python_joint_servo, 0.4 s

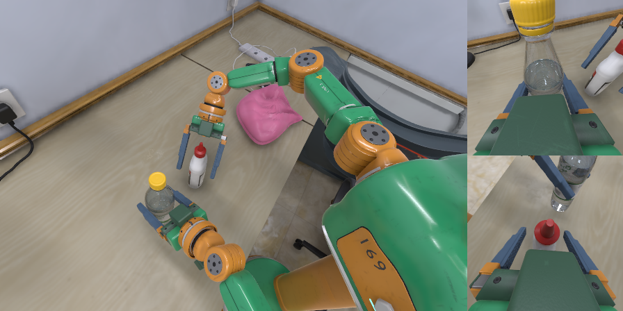R joints 79 95 -106 81 141 -64 -100, 309 -341 78, 29 59 -76, 89 -45 0, 80. L joints 58 -15 -89 59 -159 24 -137, 416 -263 96, 45 -77 -45, -86 -51 0, 58. Torso joints 737. Camera 398 -28 596, -31 -53 -79, -95 25 20
right.servo_j([1.381, 1.657, -1.846, 1.408, 2.467, -1.109, -1.747])
right.gripper.move(0.080)
left.servo_j([1.015, -0.262, -1.555, 1.031, -2.777, 0.423, -2.394])
left.gripper.move(0.058)
torso.move(0.737)

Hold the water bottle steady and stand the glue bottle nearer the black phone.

right.servo_j([1.379, 1.653, -1.849, 1.403, 2.471, -1.110, -1.750])
right.gripper.move(0.040)
left.servo_j([1.015, -0.261, -1.554, 1.033, -2.777, 0.424, -2.394])
left.gripper.move(0.056)
